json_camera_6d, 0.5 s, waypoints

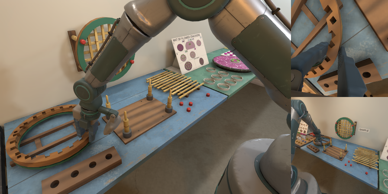R -224 165 611, -21 79 58, 94 33 -12, 32. Base. Camera 516, 0 -84 -54
{"arm": {"position": [-0.224, 0.165, 0.611], "rotation": [0.283, -0.517, 0.808, 0.936, 0.333, -0.115], "gripper": 0.032}, "base": [0.000, 0.000, 0.000]}

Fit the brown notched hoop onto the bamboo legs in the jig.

{"arm": {"position": [-0.192, 0.073, 0.548], "rotation": [0.283, -0.518, 0.807, 0.927, 0.363, -0.092], "gripper": 0.022}, "base": [0.000, 0.000, 0.000]}
